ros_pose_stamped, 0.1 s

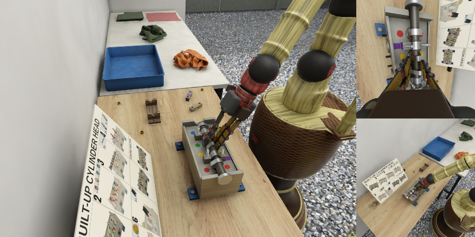R 503 198 128, 46 6 -89, 89 1 46, 27. Base. Camera 722 709 659, -15 -76 -63, -98 18 1
pose: {position: {x: 0.5026, y: 0.1982, z: 0.1280}, orientation: {x: 0.678, y: 0.696, z: 0.187, w: 0.149}}
gripper: {position: 0.0273}
base: {forward: 0.0000, left: 0.0000, turn_left: 0.000}

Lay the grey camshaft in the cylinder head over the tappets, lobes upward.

pose: {position: {x: 0.5015, y: 0.1976, z: 0.1278}, orientation: {x: 0.678, y: 0.695, z: 0.187, w: 0.148}}
gripper: {position: 0.0435}
base: {forward: -0.0001, left: 0.0000, turn_left: 0.000}
